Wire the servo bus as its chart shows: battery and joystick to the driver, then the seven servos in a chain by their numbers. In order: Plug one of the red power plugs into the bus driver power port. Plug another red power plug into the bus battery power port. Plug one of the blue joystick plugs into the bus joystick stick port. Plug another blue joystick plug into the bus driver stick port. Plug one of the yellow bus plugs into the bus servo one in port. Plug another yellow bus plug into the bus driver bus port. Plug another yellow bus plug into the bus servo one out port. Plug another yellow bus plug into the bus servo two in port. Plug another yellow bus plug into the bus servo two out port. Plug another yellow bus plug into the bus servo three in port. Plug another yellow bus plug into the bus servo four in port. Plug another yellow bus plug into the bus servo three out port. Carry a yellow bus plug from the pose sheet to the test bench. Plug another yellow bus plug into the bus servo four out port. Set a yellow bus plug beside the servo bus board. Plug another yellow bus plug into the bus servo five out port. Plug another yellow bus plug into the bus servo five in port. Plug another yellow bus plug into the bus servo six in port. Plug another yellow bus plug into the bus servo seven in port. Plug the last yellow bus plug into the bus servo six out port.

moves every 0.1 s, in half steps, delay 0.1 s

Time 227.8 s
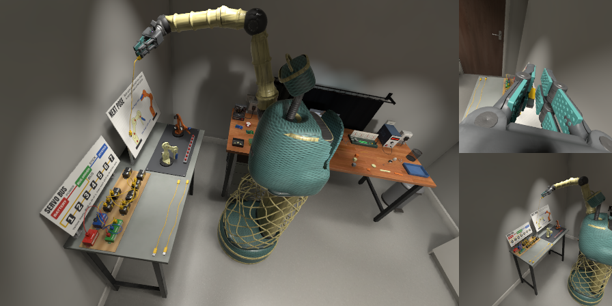C544 R409615522467531411406500534013e542570546

B481499570
B482499566
B484499559
B486499550
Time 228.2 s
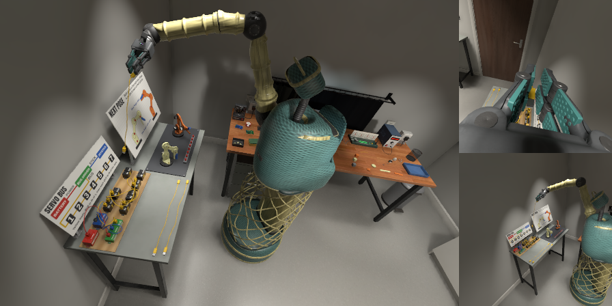C544 R415615480487531406401500513013e539570531

R500500504 B489499541
B492500531
B495500519
R500500504 B498500509
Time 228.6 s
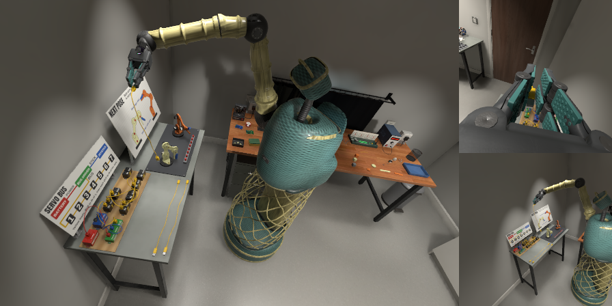C544 R423615455499531405400499501013e539570522

hold
hold
R500500500
Re503500492
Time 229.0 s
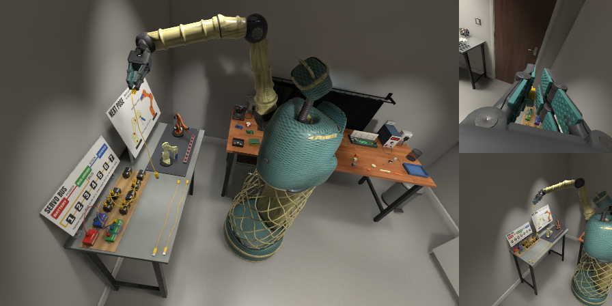C544 R423615453501530405400500499013e539570522

R502498498500502500500
hold
hold
hold
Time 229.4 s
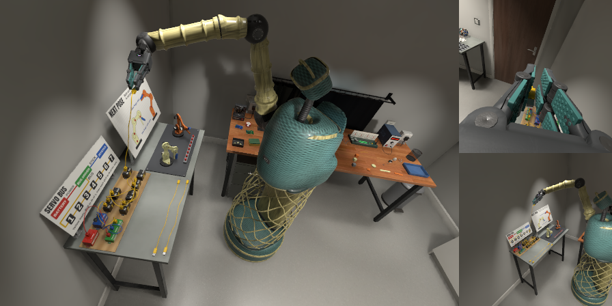C544 R423615453500530405400500500013e540570520

R500500500
hold
hold
hold
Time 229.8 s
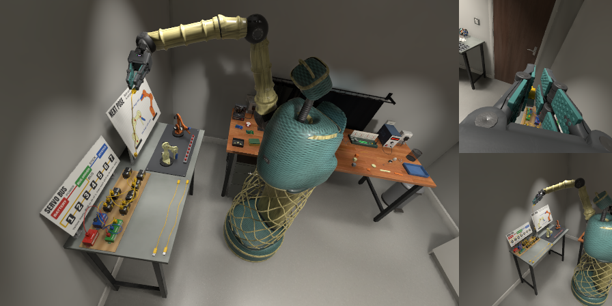C544 R423615453500530405400500500013e540570521

hold
hold
R503502494
R503504490
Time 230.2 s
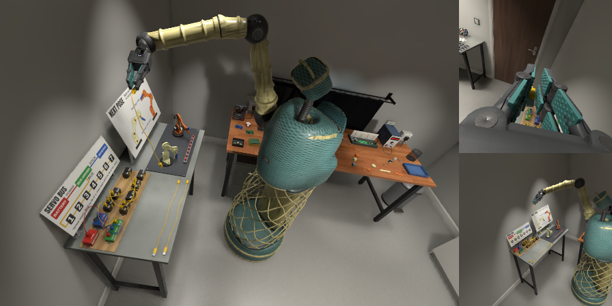C544 R423615453500530405400500500013e540570521

R504510482
R503516476
R504524466
R507530458500498500500
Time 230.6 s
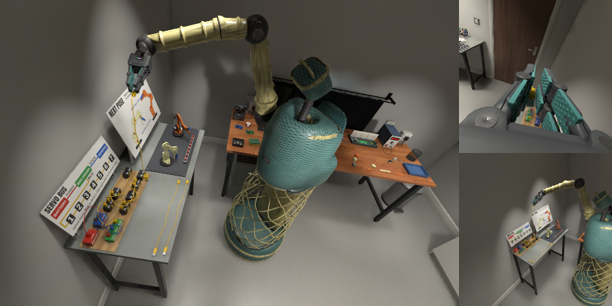C544 R424617450500530405400500500013e540570519

R508534449e493508471
R508538443e492508463
R510546433500498500500e490510461
R513552423e487512458
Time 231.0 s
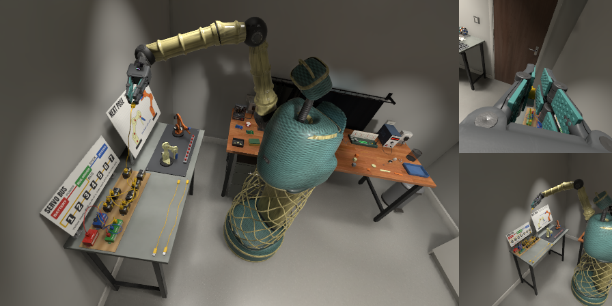C544 R425624440501530405400500499013e538572513

R512560415e487516452
R512564409500498500500e484520448
R515568401e482524444
R516570397e482526442
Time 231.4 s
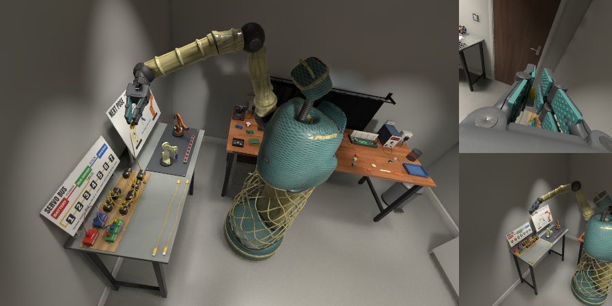C544 R428637422502530405400500497013e535575503

R515568401e480528441
R514564407500498500500e480528445
R513560417e481528450
R510552425e485528454
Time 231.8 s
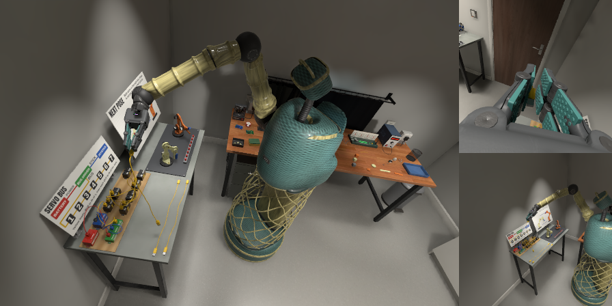C544 R431652400504530405400500496013e531581491

R510544433e486526460
R511540441500498500500e486524464
R508534451e487522470
R507530458e491520475
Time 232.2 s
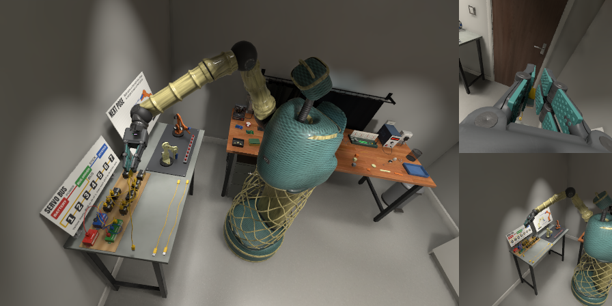C544 R433662385505531405400500495013e527587482

R506524468e492516479
R505518476500498500500
R504512486
R503512494
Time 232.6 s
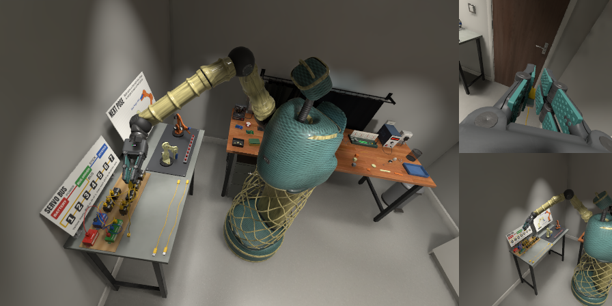C544 R434667378506531405400500494013e525591477

R502512502500498500500
R502512504
R501514506504498500500
R501516506508498501500
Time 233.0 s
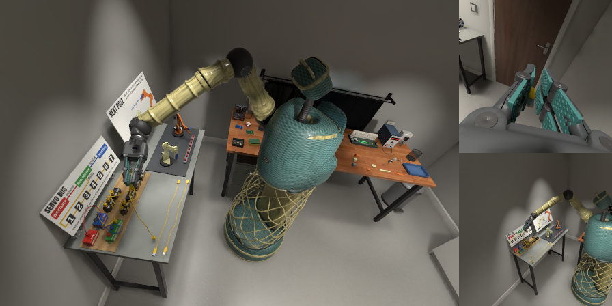C544 R434670378507531405400500493013e524592477

R504514504512498501500
R503514506514498502500
R506514519518498502500e524496481
R508516533520500502500e528490487
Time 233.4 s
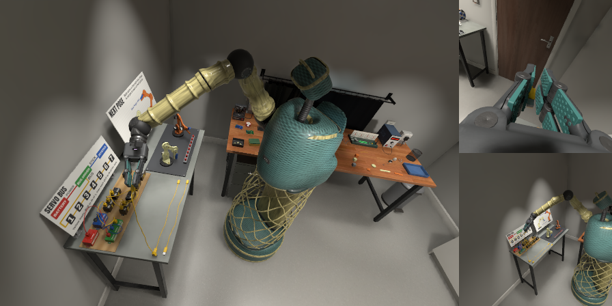C544 R435674379508538408400500491013e525592475

R514516552520500500500e518478520
R518518572522498500500e514472536
R520522593522498502500e523472531
R523530603522498502500e528474519
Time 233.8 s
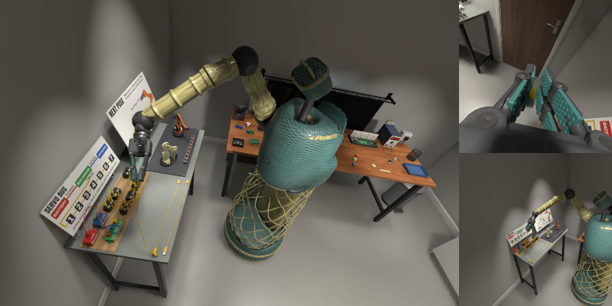C544 R437677390508551414400500491013e529588477

R526538608522498502500e527478513
R526546610524496501500e523484509
R524560609524496501500e516492504
R522568607522498500500e510496499
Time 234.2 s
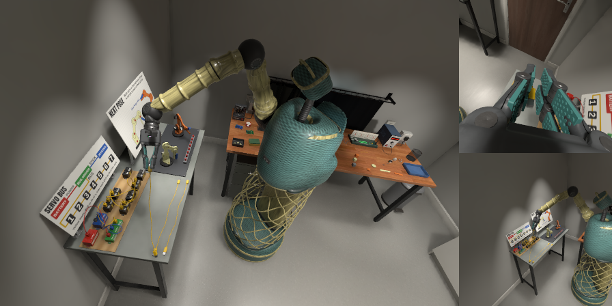C544 R442686413508564423401499489013e535583482

R523576601522498502500e503500494
R524582595524498503500e495508487
R520592587524498503500e488516481
R517600578524498503500e481522476
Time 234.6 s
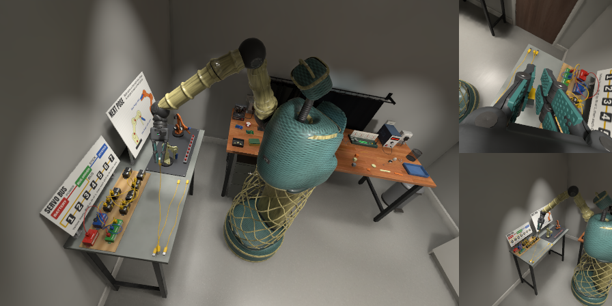C544 R447701435508575434401500488013e535583482

R516602568524498503500e475528471
R515604562522498502500e469534468
R514606554522498502500e464540466
R513608546520498502500e460544465
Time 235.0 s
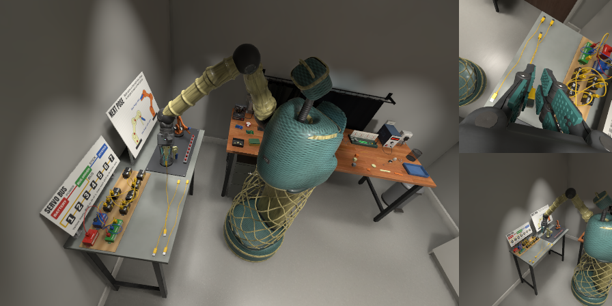C544 R450723450507584447401500487013e530588477

R510608539518500502500e455548471
R508608533514500502500e450550478
R505600525510500501500e445550488
R506596521e442548498
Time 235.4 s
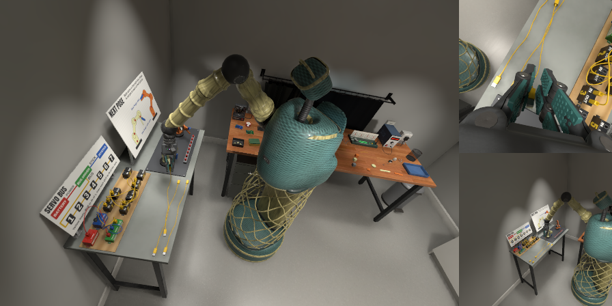C544 R452746459506590457401500486013e520598471

R504586517504500502500e443544504
R505574513e451540507
R503558508e459536507
R503548506500500500500e465532506
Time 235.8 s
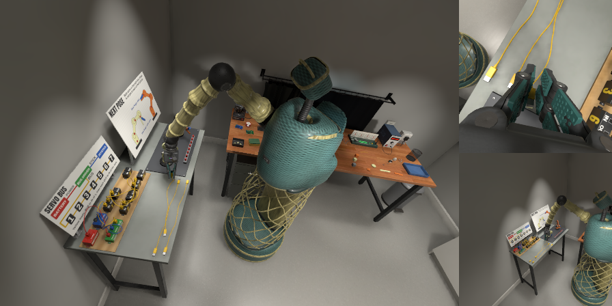C544 R453765462506591460401500486013e507608472

R500536504e473524505
R502526500e482518502
R502516498e490512501
R502510498e494508499
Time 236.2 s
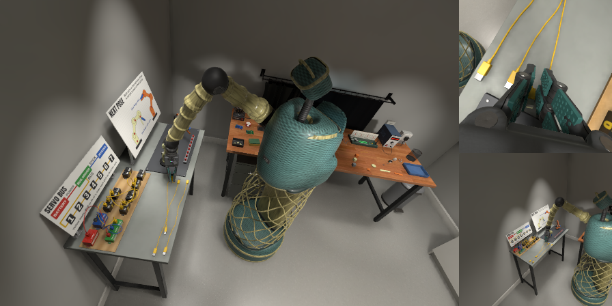C544 R453773463506591460401500485013e501613473

hold
hold
hold
R500494498
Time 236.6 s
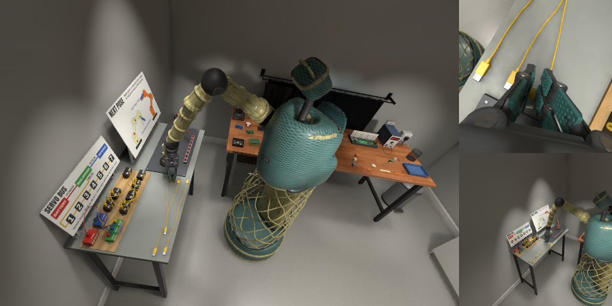C544 R453774463506591460401500486013e501614473

R496482496
R493464493
R487448489e533472490
R485438486e540470486
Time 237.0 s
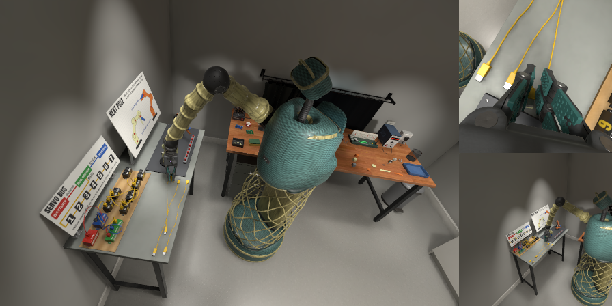C544 R452769462506591460401500486013e503612472

R483438486e538474488
R474450485e525484489
R464466484500496500500e509498491
R452488481498494500500e489516491
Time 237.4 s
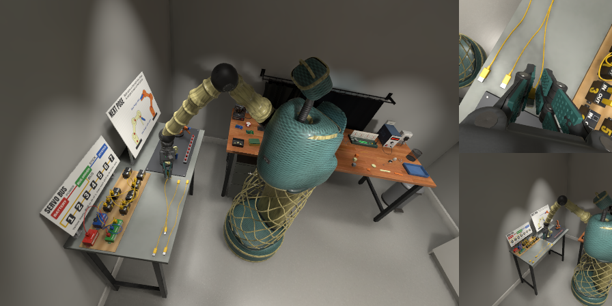C544 R447757459506591460401500485013e511606470

R444504480498494500500
R442512479500494500500
R445516484500494500500
R458522495500496502500
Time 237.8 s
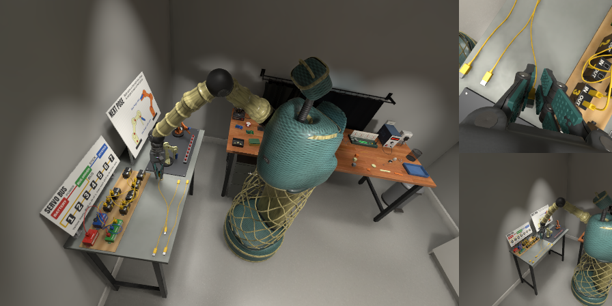C544 R435758455509591460402501480013e507612468

R473528509500496502500
R489536523500496502500
R499538528500496502500e472522515
R503540530500498500500e474522513
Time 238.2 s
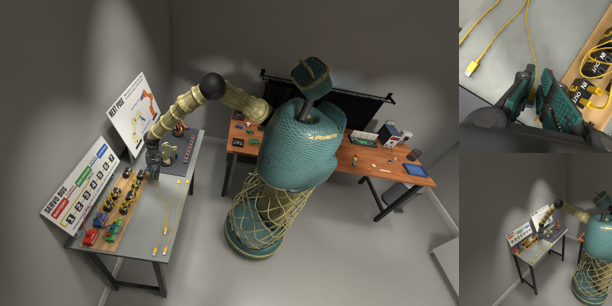C544 R430765458509591460403500477013e500618470

R503536528500498500500e474522513
R504532523
R502526518
R501516510
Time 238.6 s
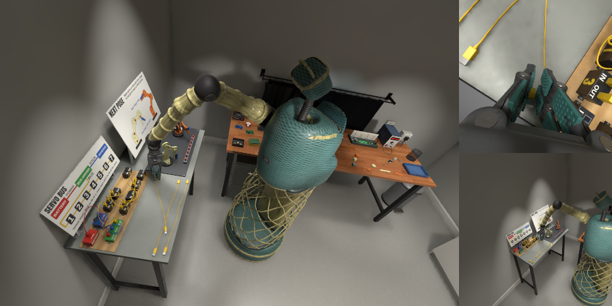C544 R431773463510591460403500476013e494622473

R501508506
R502504502
hold
hold
hold
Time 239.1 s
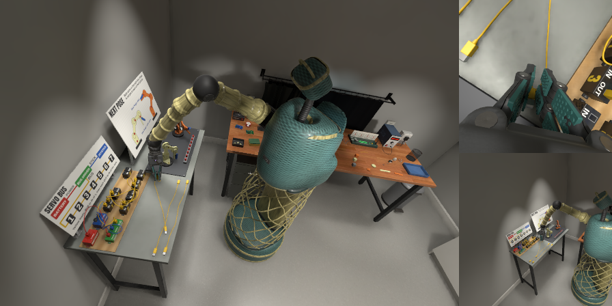C544 R431774464510591460403500476013e493623474

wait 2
R502494496
R503486492
R506472485
R509456477
R512440469e545464477
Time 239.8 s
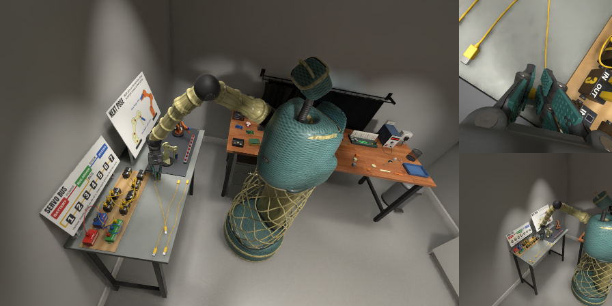C544 R431771463510591460403500476013e495621473

R514428463e553460472
R517418456500502498500e562454471
R517410452e567452473
R518408450500502500500e563446493
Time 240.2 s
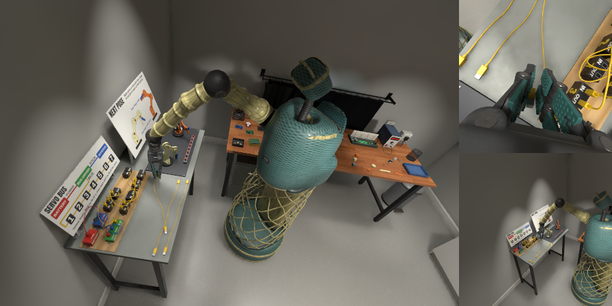C544 R434757455510591461403500476013e506612468

R518408448500502500500e555440516
R516410443500504500500e547438531
R517414441500504498500e548448521
R519416436500504498500e546454519
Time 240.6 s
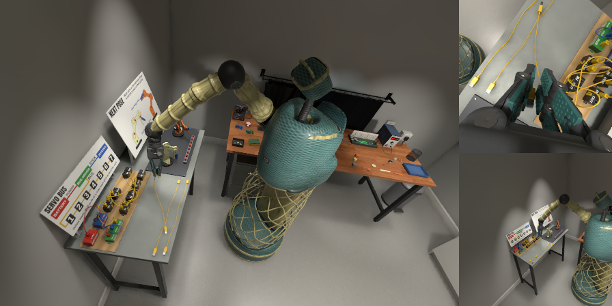C544 R438737444508592461402500479013e519600469

R520416430e549460512
R520416430498504500500e544462517
R520418430498504500500e538464524
R518420430498504500500e534470520
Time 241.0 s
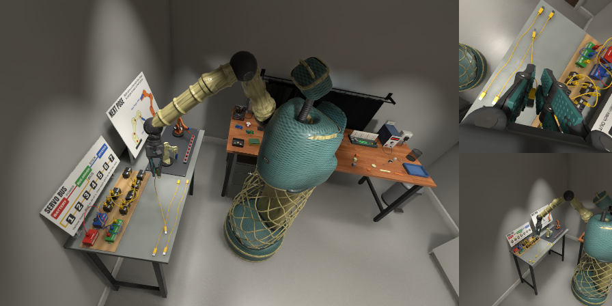C544 R442719429508592461402500481013e529591472

R516422429e530476515
R514424427500502500500e525480511
R512428429500502500500e524488499
R508430430498502500500e513490506
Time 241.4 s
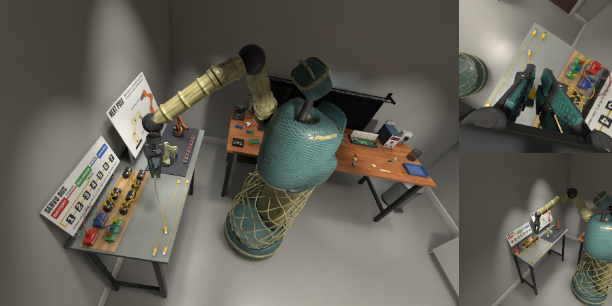C544 R446702414507592461401500484013e536586475

R506436432e508496501
R499438434e505500494
R497442433e492504501
R493446439e488508499
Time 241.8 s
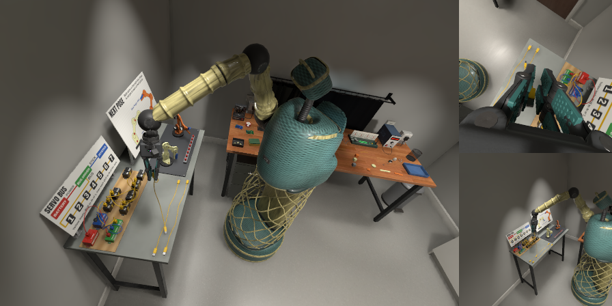C544 R447688400506592460401500485013e539585474

R488450446
R481454452
R479458455
R474460461
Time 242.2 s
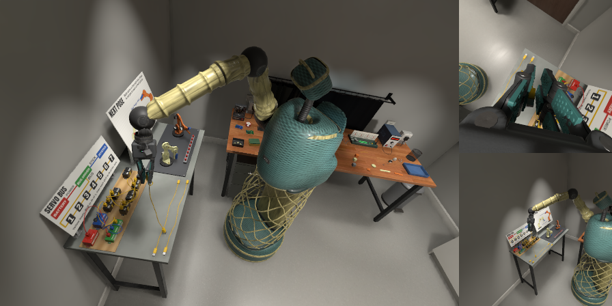C544 R444676388506592460401500485013e537587472

R472462465
R470464464
R470464464
R474466467
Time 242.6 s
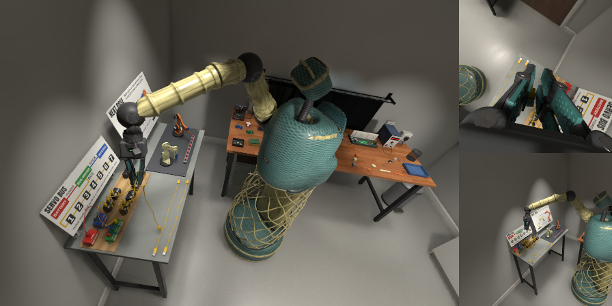C544 R438668380506592461401500485013e532592468

R477470471
R481474476
R484480480
R489488487
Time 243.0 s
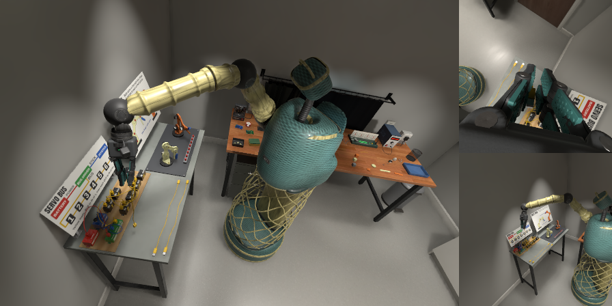C544 R433661373506592461401500485013e527598464

R493494493
hold
R500496500
hold
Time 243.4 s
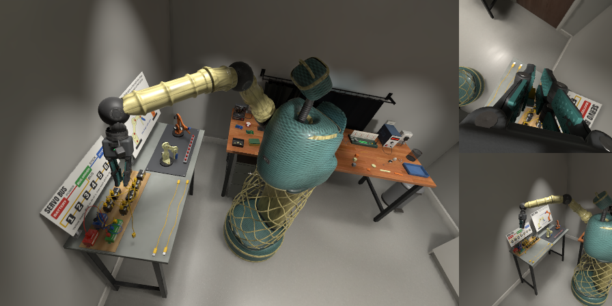C544 R431660371506592460401500485013e525600463

hold
hold
hold
hold
